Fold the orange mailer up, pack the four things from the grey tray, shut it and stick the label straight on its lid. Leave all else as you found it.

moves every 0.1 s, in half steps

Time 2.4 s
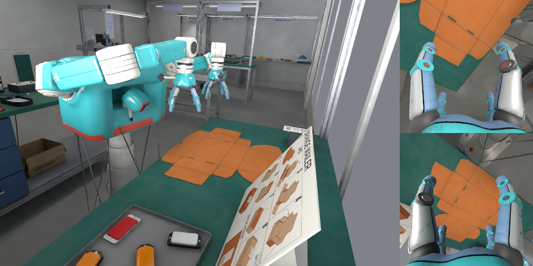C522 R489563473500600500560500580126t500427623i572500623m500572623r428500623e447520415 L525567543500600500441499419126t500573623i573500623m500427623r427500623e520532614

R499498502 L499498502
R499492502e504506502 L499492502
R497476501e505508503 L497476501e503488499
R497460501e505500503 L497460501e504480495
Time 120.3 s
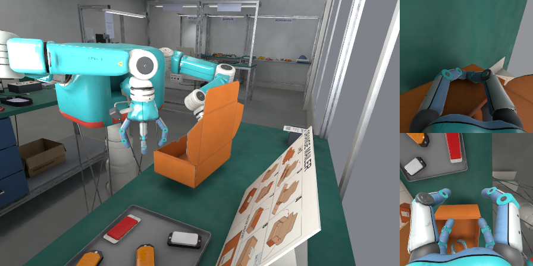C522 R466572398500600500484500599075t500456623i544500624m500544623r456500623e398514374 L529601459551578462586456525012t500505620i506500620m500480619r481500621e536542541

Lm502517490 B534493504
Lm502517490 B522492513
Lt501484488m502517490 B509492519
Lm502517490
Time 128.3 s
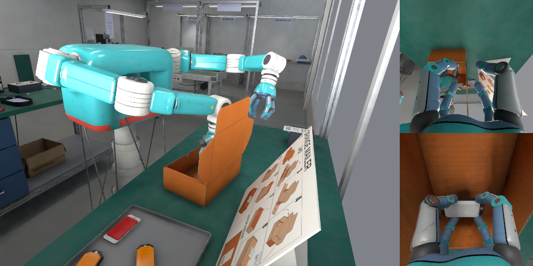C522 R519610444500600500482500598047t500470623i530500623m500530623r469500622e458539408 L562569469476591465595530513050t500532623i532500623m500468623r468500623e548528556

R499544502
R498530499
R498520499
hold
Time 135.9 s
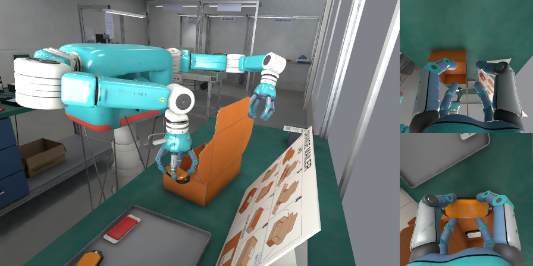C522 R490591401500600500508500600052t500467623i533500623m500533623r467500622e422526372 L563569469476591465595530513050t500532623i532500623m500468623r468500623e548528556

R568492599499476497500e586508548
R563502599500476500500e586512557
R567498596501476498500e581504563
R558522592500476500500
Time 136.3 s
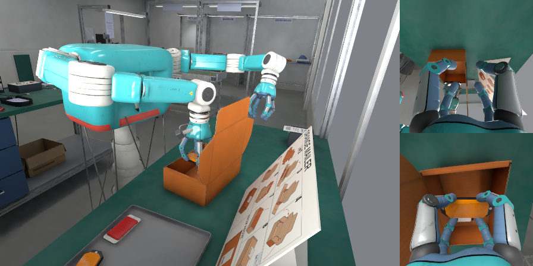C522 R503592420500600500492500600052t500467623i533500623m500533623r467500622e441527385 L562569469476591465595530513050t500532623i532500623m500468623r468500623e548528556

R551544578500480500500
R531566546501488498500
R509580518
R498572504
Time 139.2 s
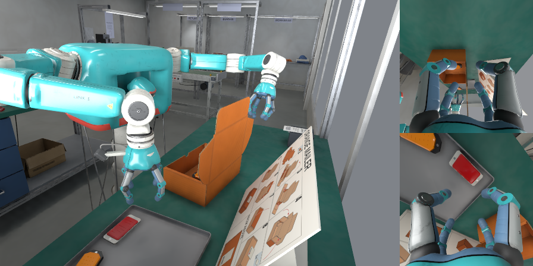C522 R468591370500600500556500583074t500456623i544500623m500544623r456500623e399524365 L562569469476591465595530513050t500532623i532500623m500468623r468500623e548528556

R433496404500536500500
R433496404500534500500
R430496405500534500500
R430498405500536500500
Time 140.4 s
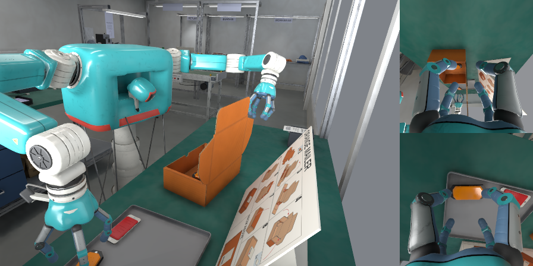C522 R445602336500600500584500554074t500456623i544500623m500544623r456500623e382525365 L562569469476591465595530513050t500532623i532500623m500468623r468500623e548528556

R496570494
R498554499
R500538500
R499530502
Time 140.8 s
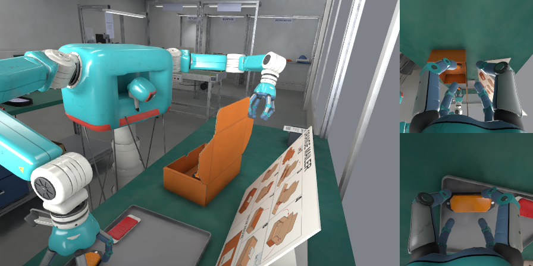C522 R445613336500600500584500555074t500456623i544500623m500544623r456500623e384531365 L562569469476591465595530513050t500532623i532500623m500468623r468500623e548528556

R499522502
R499510502
hold
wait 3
R498496499
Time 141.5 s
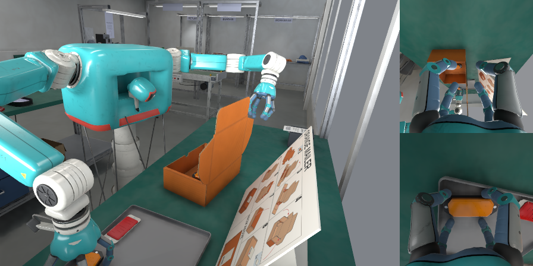C522 R445616336500600500584500555074t500456623i544500623m500544623r456500623e385533365 L562569469476591465595530513050t500532623i532500623m500468623r468500623e548528556

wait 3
Rt500505500i495500500m500495500r505500500
hold
Rt500505500i495500500m500495500
Rt500505500i495500500m500495500r505500500
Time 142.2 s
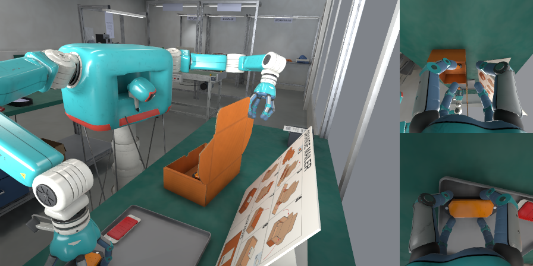C522 R445616336500600500584500555067t500460623i540500623m500540623r459500623e385533365 L562569469476591465595530513050t500532623i532500623m500468623r468500623e548528556

Rt500505500i495500500m500495500
Rt500505500i495500500m500495500r505500500
Rt500505500i495500500m500495500r504500500
Rt500501500i499500500m500499500r501500500
Rt500505499i492500498m500492498r507500499
Rt500509497i486500496m500486496r514500497
Rt500512496i483500495m500483495r517500495
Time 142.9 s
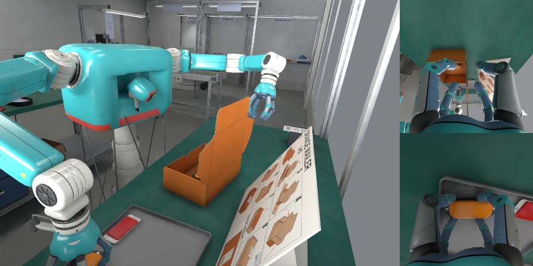C522 R445616336500600500584500554055t500466623i534500623m500535623r464500623e385533365 L562569469476591465595530513050t500532623i532500623m500468623r468500623e548528556

hold
Rr515500496
R499496502
R499486502500498500500
R497466501500494500500
R497442501500488500500
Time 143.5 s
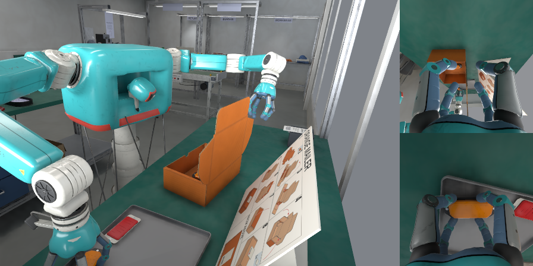C522 R445613336500600500583500556052t500468622i533500622m500533622r466500622e384531365 L562569469476591465595530513050t500532623i532500623m500468623r468500623e548528556

R499420502500484500500
R508410515500478500500
R526412539500470500500e498456504
R544434565500464500500
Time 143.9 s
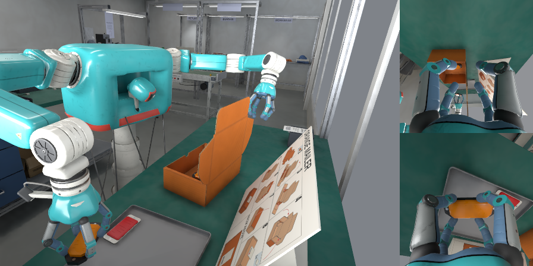C522 R447597338500600500574500567052t500468622i533500622m500533622r466500622e382523365 L562569469476591465595530513050t500532623i532500623m500468623r468500623e548528556

R558466588499464502500
R564490597499464502500
R567498601500464500500
R569498602501466498500
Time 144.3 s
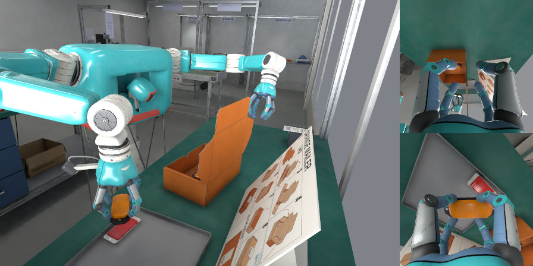C522 R462591360500600500550500587052t500468622i533500622m500533622r466500622e391523365 L562569469476591465595530513050t500532623i532500623m500468623r468500623e548528556

R567496601501466498500
R565498600500466500500e575506510
R567498601500466500500e583506516
R567496601500466500500e587510522
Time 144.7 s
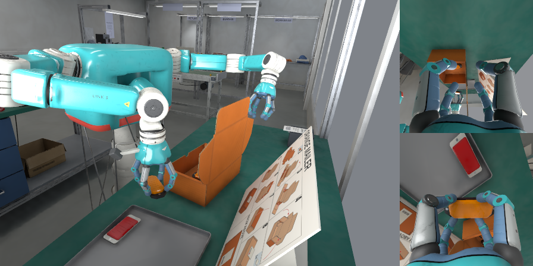C522 R477591382500600500526500597052t500468622i533500622m500533622r466500622e407524367 L562569469476591465595530513050t500532623i532500623m500468623r468500623e548528556

R567496601500464500500e585508527
R568496599501464498500
R568498599501466498500
R563508595500468500500
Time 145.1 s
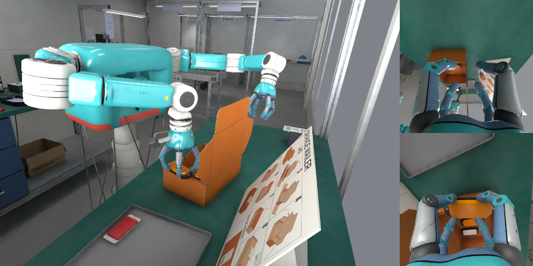C522 R492591404500600500499500600052t500468622i533500622m500533622r466500622e427527375 L562569469476591465595530513050t500532623i532500623m500468623r468500623e548528556

R559528590500470500500
R543554567500478500500
R520578532501488498500e530542525
R505580509
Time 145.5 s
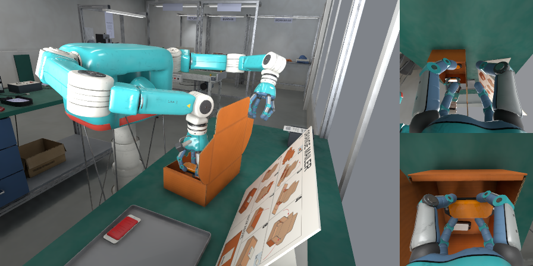C522 R502603418500600500482500598052t500468622i533500622m500533622r466500622e440534384 L562569470476591465595530513050t500532623i532500623m500468623r468500623e548528556

R500564500
R500544500
R497532501
R497518501
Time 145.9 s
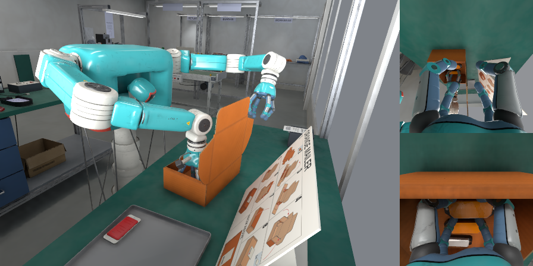C522 R502615418500600500482500598052t500468622i533500622m500533622r466500622e441541386 L562569469476591465595530513050t500532623i532500623m500468623r468500623e548528556

R497506501
hold
hold
Rt500504499i493500498m500492498r508500498
R500492500t500500501i499500500m500499500r501500500
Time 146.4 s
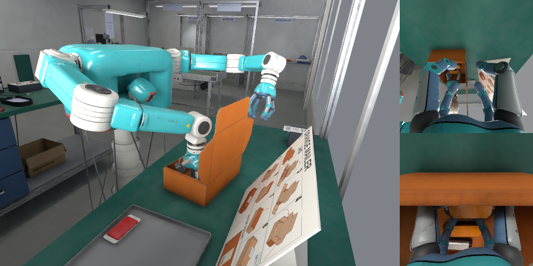C522 R502616418500600500482500598052t500468622i533500622m500533622r466500622e440542386 L562569469476591465595530513050t500532623i532500623m500468623r468500623e548528556

R500478500t500499500i501500500m500501500r499500500
R497460501t500498500i502500500m500503500r497500500
R497440501t500497499i504500500m500504500r496500500
R497426501t500497500
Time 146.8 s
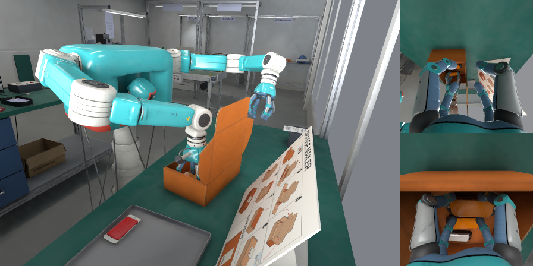C522 R502608418501600501482500598058t500465623i536500623m500536623r463500623e440538384 L562569469476591465595530513050t500532623i532500623m500468623r468500623e548528556

R491412496497500501500t500497500i503500500r498500500
R480408490t500497500m500502500e482444482
R451432477i502500500e455456465
R422466460e427476449
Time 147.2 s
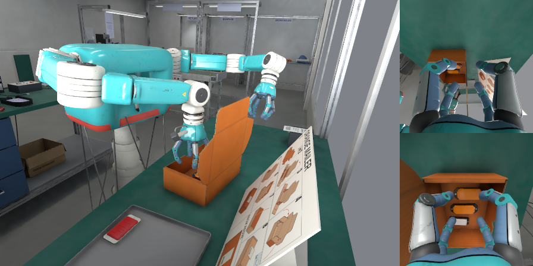C522 R499592417501600499482501598063t500462622i538500623m500538623r461500623e435527380 L562569469476591465595530513050t500532623i532500623m500468623r468500623e548528556

R408488451t500499501e412488447
R413494454e416486458
R447496472r499500500
R481496493
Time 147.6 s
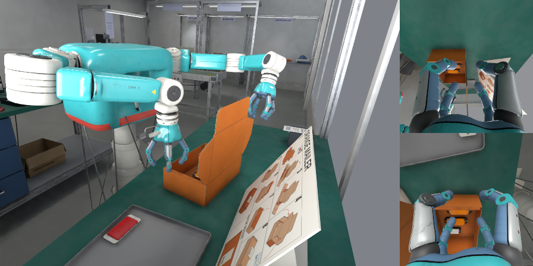C522 R480589406501600499482501598065t500460623i539500623m500539623r461500623e418524371 L562568469476591465595530513050t500532623i532500623m500468623r468500623e548527556

R497500501
hold
Ri501500501r499500501
R499496502t500495501i507500501m500505502r491500502
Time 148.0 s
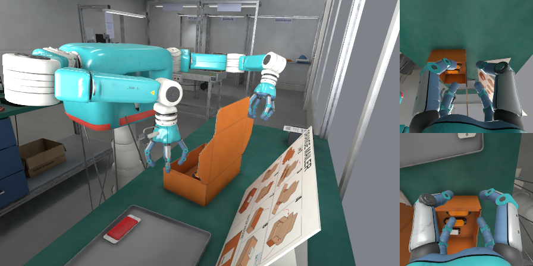C522 R480589406500600500482500598065t500460623i539500623m500539623r461500623e418524371 L562569469476591465595530513050t500532623i532500623m500468623r468500623e548528556

Rt500485503i522500501m500516503r474500501
Rt500476502i542500494m500526502r461500496
Rt500473499i545500488m500528499r459500489
Rt500482497m500519497r469500486
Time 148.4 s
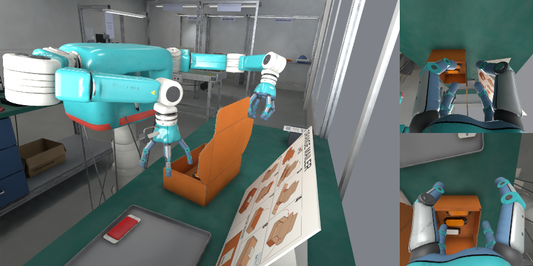C522 R480589406500600500482500598103t500442626i569500623m500558626r430500624e418524371 L562569469476591465595530513050t500532623i532500623m500468623r468500623e548528556

Rt500490497r481500488
Ri509500493r490500492
Ri506500495
R496498498500504500500t500504500m500496500r498500498
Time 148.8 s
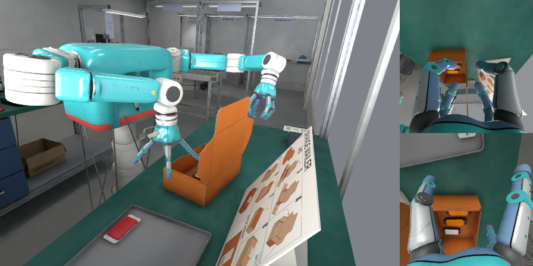C522 R480589406500600499482501598126t500427623i594500610m500572623r406500610e418524371 L562569469476591465595530513050t500532623i532500623m500468623r468500623e548528556

R489498486500524500500t500513500m500488500
R482498473500548500500m500488500
R478498467501558498500t500510500m500489500
R476498466501558498500t500507500m500489500
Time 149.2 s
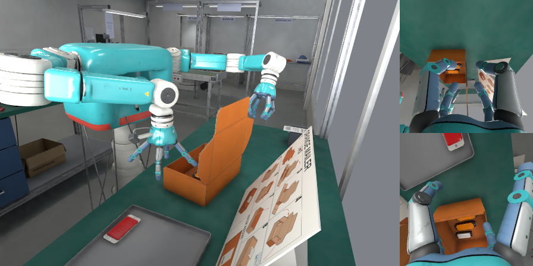C522 R477590401500600500511500599106t500440623i596500609m500559623r406500611e413524369 L562569469476591465595530513050t500532623i532500623m500468623r468500623e548528556

R476498466500558500500t500505500m500489500
R478498467500558500500t500505500m500489500
R478498467500558500500t500506500m500489499
R475500468502558501500t500507500m500489495
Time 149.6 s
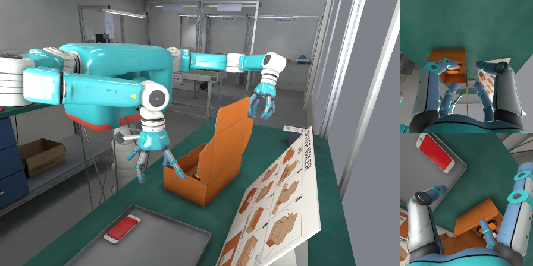C522 R472590394500600500553500585086t500447623i596500609m500546623r406500611e406524367 L562569469476591465595530513050t500532623i532500623m500468623r468500623e548528556

R475498468500558500500t500508500m500488492e469490494 Le501500498
R478498467500558500500t500508499m500491492
R478498467500558500500t500508497
R478498467500558500500t500508494m500497496
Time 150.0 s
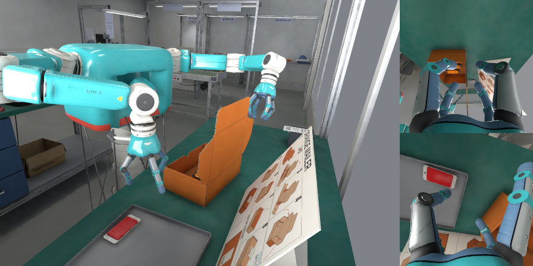C522 R467590386500600500585500553063t500458622i596500609m500534615r406500610e399522366 L562569469476591465595530513050t500532623i532500623m500468623r468500623e548528556

R478498467500558500500t500510491m500498497
R476498466500558500500t500505495
R476498466500558500500t500503496
R478498467500558500500t500502498
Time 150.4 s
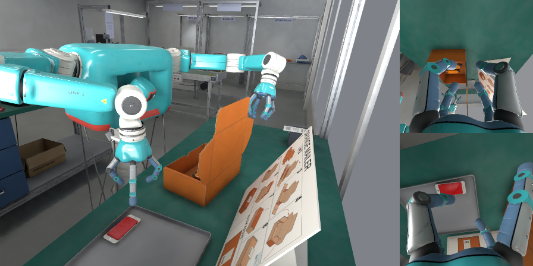C522 R463590379500600500599500511052t500466615i596500609m500532612r406500610e393522365 L562569469476591465595530513050t500532623i532500623m500468623r468500623e548528556

R478500467500558500500m500499500
R478500467500558500500t500501502i499500501m500495499r499500499e473488500
R476498466501558498500t500499501i501500500m500500501r498500498
R479496470500554500500t500501499m500499500
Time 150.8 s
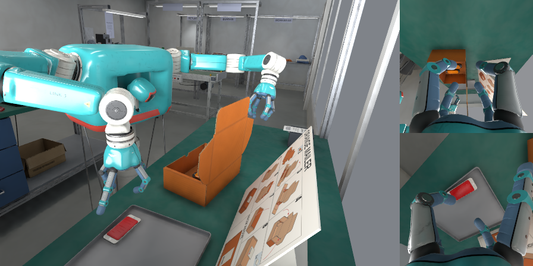C522 R458591371500600500594500467049t500467615i596500609m500529612r406500611e387520365 L562569469476591465595530513050t500532623i532500623m500468623r468500623e548528556

R486496482500534500500m500502501r497500497
Rt500501498m500502500
hold
R499498502r498500498
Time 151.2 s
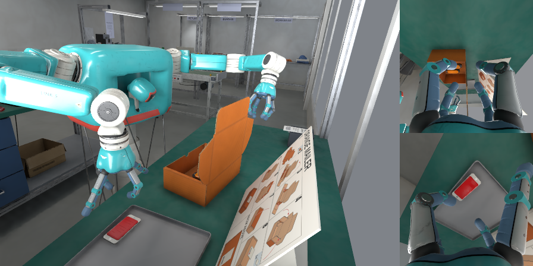C522 R456590369500600500588500453050t500468612i595500610m500532612r406500611e386520365 L562569469476591465595530513050t500532623i532500623m500468623r468500623e548528556

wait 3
R499500502r498500498
hold
R497498501
Rr498500498
hold
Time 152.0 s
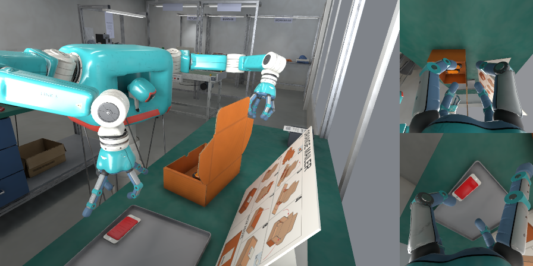C522 R456591369500600500588500453050t500468612i595500610m500532612r408500612e386520365 L562569469476591465595530513050t500532623i532500623m500468623r468500623e548528556

R508518497500502500500r498500498
R525556490500504500500r498500498
R532578484500504500500r498500498
R527574486500504500500r498500498
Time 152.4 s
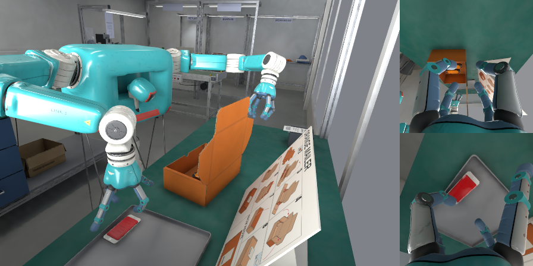C522 R460599367500600500588500452050t500468612i595500610m500532612r409500613e392526365 L562569469476591465595530513050t500532623i532500623m500468623r468500623e548528556

R517560493
R508548497r496500497
R503536499
R500526500
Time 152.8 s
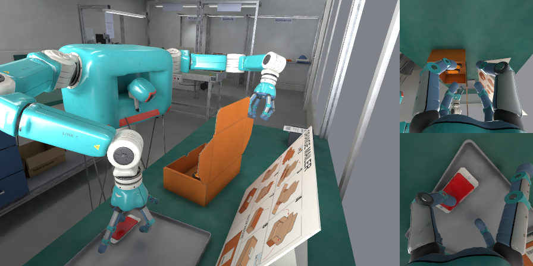C522 R463613365500600500587500450050t500468612i595500610m500532612r408500612e396533365 L562569469476591465595530513050t500532623i532500623m500468623r468500623e548528556

R499520502r497500497
R499514502r497500497
R497508501r497500497
hold
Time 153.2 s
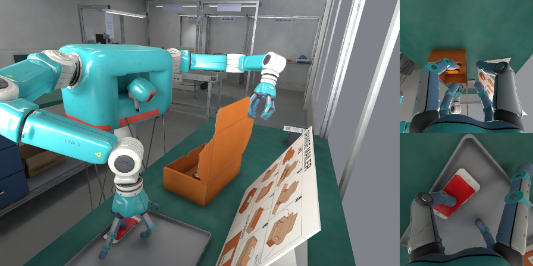C522 R463617365500600500587500450050t500469612i595500610m500532612r407500611e397535365 L562569469476591465595530513050t500532623i532500623m500468623r468500623e548528556

hold
hold
hold
hold
hold
R500498500t500499501
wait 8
Rt500499501
hold
R504500500
R510500498
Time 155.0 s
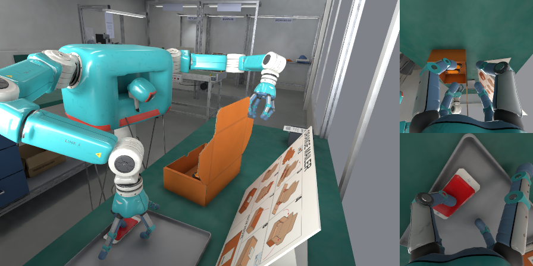C522 R464617365500600500587500450050t500468612i595500610m500532612r407500611e397535365 L562569469476591465595530513050t500532623i532500623m500468623r468500623e548528556

R514500494
R517500493
R517500493e521498503
R516498494e516500503
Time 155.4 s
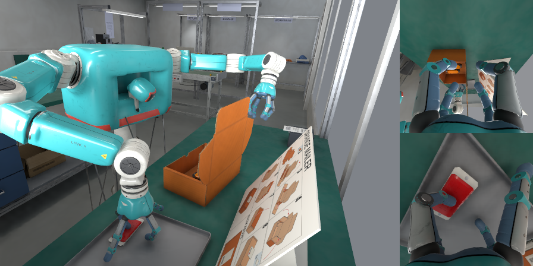C522 R467617364499600500587501450050t500468612i595500610m500532612r407500611e401536366 L562569469476591465595530513050t500532623i532500623m500468623r468500623e548528556

R508492497e506498501
R496488503
R484484510
R473486516t500501500
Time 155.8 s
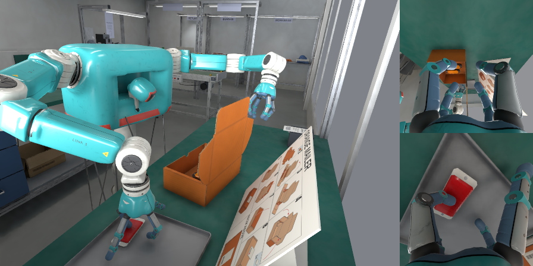C522 R467616364500600500587500450051t500467613i595500610m500532612r407500611e400535366 L562569469476591465595530513050t500532623i532500623m500468623r468500623e548528556

R466494519t500501499
R470500517
R482500509
hold
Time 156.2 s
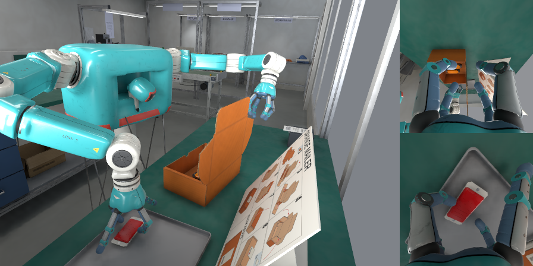C522 R461615367500600500587500450050t500469612i595500610m500532612r406500611e395533365 L562569469476591465595530513050t500532623i532500623m500468623r468500623e548528556

R499498502
hold
R499498502500494500500
R496504498500476500500
R495508497500464500500
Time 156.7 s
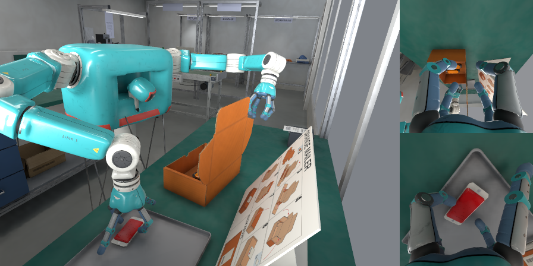C522 R461616367500600500591500458050t500469612i595500610m500532612r406500611e395534365 L562569469476591465595530513050t500532623i532500623m500468623r468500623e548528556

R496512500498476499500
R499512502
R499510502
R497506501
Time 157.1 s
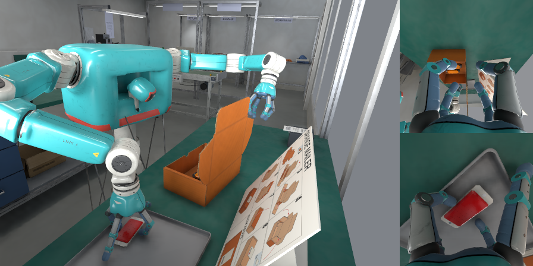C522 R461619367500600499595500468050t500469612i595500610m500532612r406500611e395535365 L562569469476591465595530513050t500532623i532500623m500468623r468500623e548528556

hold
Rt500499501
Rt500498501
hold
Rt500502500m500495499
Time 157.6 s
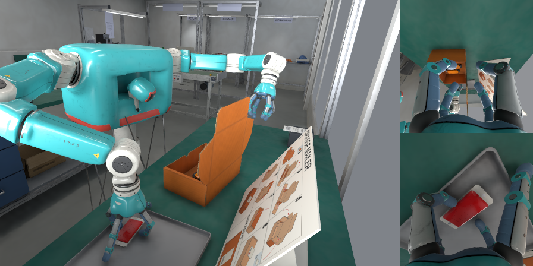C522 R461619367500600500595500468048t500470611i595500610m500532612r406500611e395535365 L562569469476591465595530513050t500532623i532500623m500468623r468500623e548528556

Rt500503500
hold
R497498501t500501500m500494499
Rt500507500
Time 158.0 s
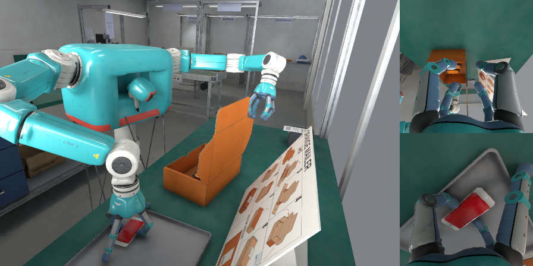C522 R461619367500600500595500467039t500474611i595500610m500526611r406500611e395535365 L562569469476591465595530513050t500532623i532500623m500468623r468500623e548528556

Rt500506500m500495500
Rt500502499i501500499m500498499r498500498
Rt500502498i499500501m500493497r499500500
Ri497500503m500493496r502500502
Rt500504498i495500504m500493497r503500503
